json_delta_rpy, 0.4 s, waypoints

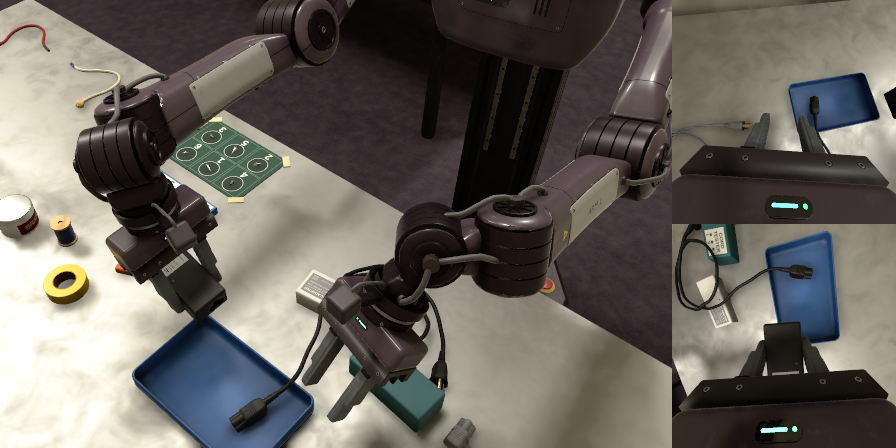R 701 -190 129, -5 23 -97, 95 -29 -11, 48. L 748 23 130, 50 -28 -82, -46 -89 2, 40. Camera 1049 193 780, -59 -32 -74, -47 88 0

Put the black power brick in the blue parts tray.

{"right": {"position": {"x": 31.5, "y": 44.9, "z": -46.5}, "rotation": {"roll": 6.2, "pitch": -7.8, "yaw": -7.0}, "grip": 0.34}, "left": {"position": {"x": 0.5, "y": -1.6, "z": -0.7}, "rotation": {"roll": 0.0, "pitch": 0.1, "yaw": 0.0}}}
